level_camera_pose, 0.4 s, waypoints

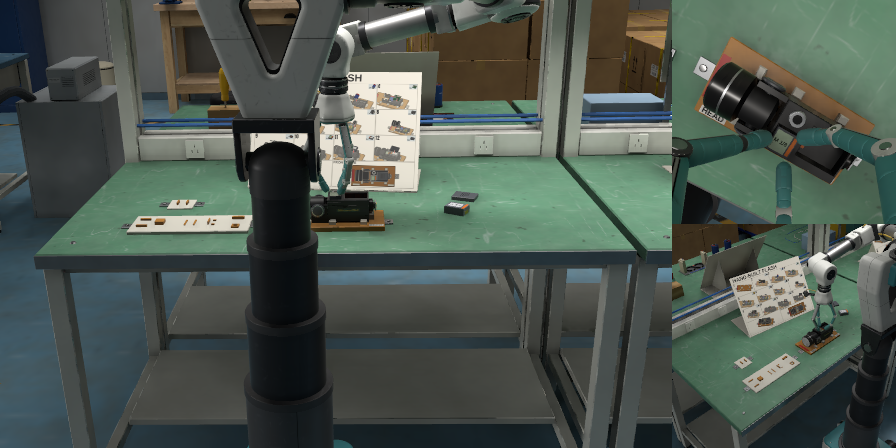R -11 510 1570, 0 100 1, 100 0 -1, 27, tips 0 -19 200, 18 10 199, -18 10 199. Base. Camera 1398, -1 35 94, 100 2 0
R497628643500600501600500499027t500500500i500500500m500500500 B500500500

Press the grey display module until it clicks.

R497630642500600500600500498011t500505500i496497500m505498500
